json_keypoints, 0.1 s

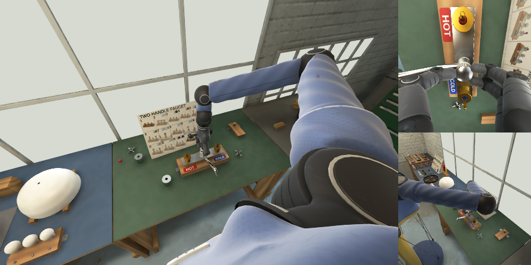R 580 -393 125, 1 0 -100, 96 -30 1, 26, tips 0 -28 159, 15 20 160, -15 21 160. Base. Camera 123 -54 844, 58 -40 -71, -57 -82 0
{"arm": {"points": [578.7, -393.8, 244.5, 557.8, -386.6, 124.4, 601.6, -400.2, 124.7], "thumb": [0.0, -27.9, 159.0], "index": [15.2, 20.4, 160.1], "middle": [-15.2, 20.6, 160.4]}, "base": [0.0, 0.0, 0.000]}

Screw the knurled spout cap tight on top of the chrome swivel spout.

{"arm": {"points": [578.5, -394.8, 243.9, 555.4, -387.2, 123.8, 602.9, -401.6, 124.0], "thumb": [0.0, -29.9, 159.0], "index": [15.2, 23.4, 160.1], "middle": [-15.2, 23.6, 160.4]}}
